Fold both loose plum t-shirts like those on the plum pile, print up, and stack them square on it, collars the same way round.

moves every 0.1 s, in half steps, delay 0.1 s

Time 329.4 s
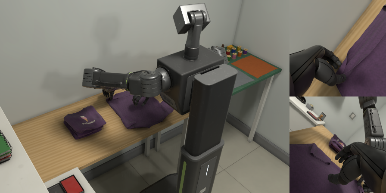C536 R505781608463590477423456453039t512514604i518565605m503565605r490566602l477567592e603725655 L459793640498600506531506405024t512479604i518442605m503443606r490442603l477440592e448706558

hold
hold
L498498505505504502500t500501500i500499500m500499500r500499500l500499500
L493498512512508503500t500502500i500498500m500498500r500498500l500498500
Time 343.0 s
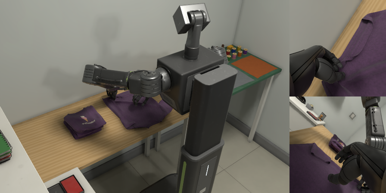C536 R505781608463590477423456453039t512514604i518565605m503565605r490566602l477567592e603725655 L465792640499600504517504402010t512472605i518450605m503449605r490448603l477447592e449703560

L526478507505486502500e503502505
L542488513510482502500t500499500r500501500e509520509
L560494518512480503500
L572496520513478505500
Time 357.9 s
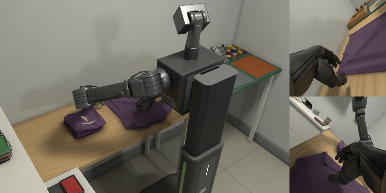C536 R511782595464590475425456450039t512514604i518565605m503565605r490566602l477567592e607733649 L451787622513593535466537414033t513484604i517438606m503438606r490437602l477436592e442712528

hold
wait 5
R478500486507502492500t500501500i500499500m500499500r500499500l500499500 L501498502
R455500475512504483500t500502500i500498500m500498500r500498500 L500498504
R437502466516506474500t501505500m500499500l500498500
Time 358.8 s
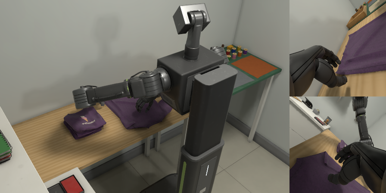C536 R510782595465590476425457449039t512514604i518565605m503565605r490565602l477567592e607734649 L451787622514593535466537414033t513484604i517438606m503438606r490437602l477436592e442712528

R431502467519508471500t500502500i500498500m500498500r500498500l500500499 L497500504500498500500
R431504467519508471500t500503500i500498500m500499500r500498500l500497500 L497502504
R436504469519510471500t501509499i500495500m500497500r500497500l500497500 L498502505
R441506471519508471500t500499500i499500500m500499500 L500502504502498499500
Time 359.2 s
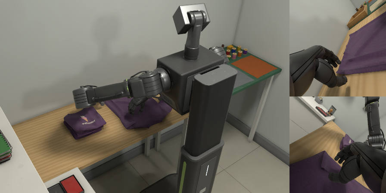C536 R499784589480597486418476449033t513517604i518562605m503563605r490563602l477565592e594741643 L450787623513593535466537413033t513484604i517438606m503438606r490437602l477436592e442712528

R447506473521508470500t500505500i500497500m500498500r500497500l500497500 L501502506
R452508474521508470500t499498501i500499500m500498500l500499500 L501502506500498500500
R456510477521508470500t500502500i500498500m500499500r500497500l500497500 L501504506500498500500
R461510479519508471500t501509498i500494499m500497500r500498500 L500504504
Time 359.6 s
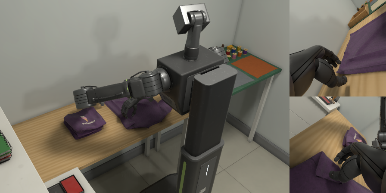C536 R491785585497600497413495451027t513521604i518559605m503561605r490560602l477562592e578742638 L450788624514593535467538413033t513484604i517438606m503438606r490437602l477436592e443713529

R467510483520508472500t500501500i500499500m500499500 L500504504500498500500
R472514485516506474500t500505499i500497500m500499500 L500504504
R476516487515504477500t499496501i500501500m500498500l500499500 L501504506501498502500
R481518489513502480500t500501500i500499500m500499500 L503506505501498502500
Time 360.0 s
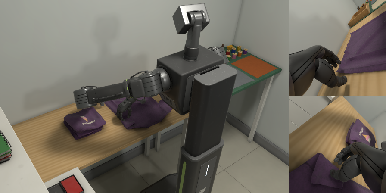C536 R485788583512599506412514455020t513525604i518556605m504559605r490558602l477560592e565740632 L450789625513593535468538413033t513484604i517438606m503438606r490437602l477436592e443714530

R484520490511502481500t500497501i500501500m500498500r500499500 L503508505
R488522493509502482500 L503510505500496500500
R490522494509502482500 L503510505
R494516496507502488500
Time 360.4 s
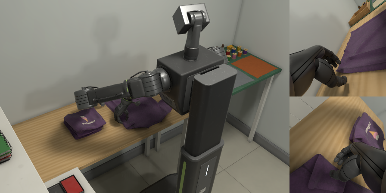C536 R483791582522597511413524457021t513523604i518557605m504557605r490557602l477559592e557738627 L450790626513592536469538413033t513484604i517438606m503438606r490437602l477436592e444716531

hold
Ri500499500 L503500501
hold
hold
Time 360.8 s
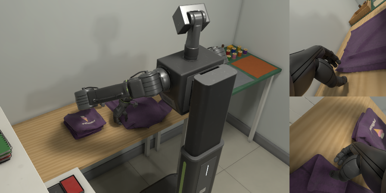C536 R482793582528595514415531458022t513522605i518557605m504557605r490557602l477559592e554737624 L450791626512592536470538412033t513484604i517438606m503438606r490437602l477436592e444716531

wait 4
R503498501
hold
hold
R504502500
R505506502
R505510502
R504510500
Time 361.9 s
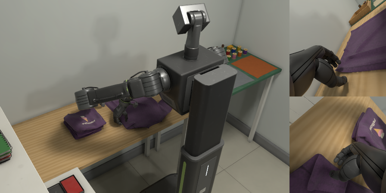C536 R482793582527595514414531458022t513522605i518556605m504557605r490557602l477559592e554738624 L450791626512593536470538412033t513484604i517438606m503438606r490437602l477436592e444716531

R503508501
R502506499
R502506499
hold
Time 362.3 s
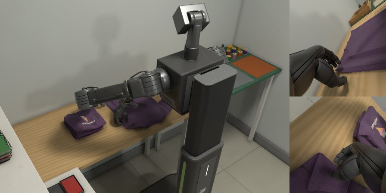C536 R482795582527595514415531458022t513522605i518556605m504557605r490557602l477559592e554738624 L450791626512593536470538412033t513484604i517438606m503438606r490437602l477436592e444716531

R503504501
R503504501i500501500
R503498501
Ri500502501
hold
Ri500502501
hold
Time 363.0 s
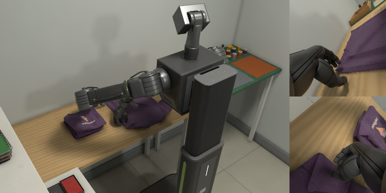C536 R482795582527595514414531458021t513522605i518556605m504557605r490557602l477559592e554738624 L450791626512593536470538412033t513484604i517438606m503438606r490437602l477436592e444717531

hold
R504500500495500512500t500501500i500501500m500499500r500499500l500498500
R506500499490500520500t500502500i500499500m500498500r500498500l500497500
R507500501t500504499i500498500m500499500r500494500l500494500
R507500501495500509500t501510498i500495499m500498500l500495500
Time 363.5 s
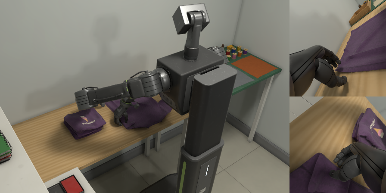C536 R482795582522597511413524457020t513523605i518556605m504556605r490556602l477557592e556739625 L450791626512592536470538412033t513484604i517438606m503438606r490437602l477436592e444717531

R506500499500500500500t501516495i500491498m500497499r500495500l500495500
R504500500502500495500
R504500500503500492500t501515494i499491497m500495498r500498500l500498500
R505498502505500491500r500498500l500498500
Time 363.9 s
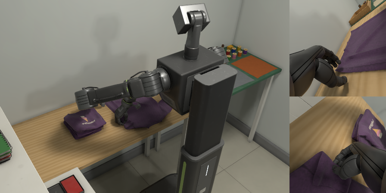C536 R483795582521597510413523457002t513536601i518549604m504553604r490550602l476552592e558740626 L450791626512592536470538413033t513484604i517438606m503438606r490437602l477436592e444717531

R505498502505500491500
R505498502505500491500i500492497m500497499r500498500l500498500
R504498500503500492500m500497500
R504500500504500494500t502510496
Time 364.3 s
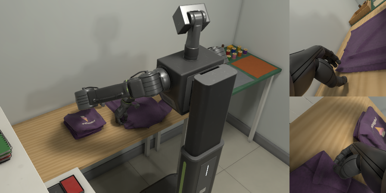C536 R483795583526596512414529458000t513537601i517549604m504550603r490548602l476550592e556739625 L450791626512593536470538412033t513484604i517438606m503438606r490437602l477436592e444716531

Ri500491497r500499500
Rm500497499r500499500l501499500
Rt501510496r500498500
Rt501511496i499490497l500498500
hold
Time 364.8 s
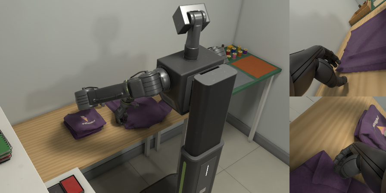C536 R484795583528595514415531458000t513538601i518549604m503549604r490546602l477548592e555739624 L450791626512593536470538412033t513484604i517438606m503438606r490437602l477436592e444716531

Rt501511495m500497499
Rt501512495i499489496m500496499r500499500l500499500
hold
hold
Ri500488496m501496498r500499500l500499500
Rt502513494
hold
Rr500499500
Rm500496499
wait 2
R504490500499498503500l500499500
R505480502498498505500i499488495m500496498
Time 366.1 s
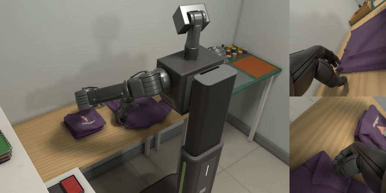C536 R484795583528595514415531458000t514538602i518549605m504548605r490544602l476546592e555739624 L450791626512593536470538412033t513484604i517438606m503438606r490437602l477436592e444716531

R508472503495498509500e509490522
R510468506495498509500e510486531
R512466505495496512500e513482536
R512466507493496512500e516482537
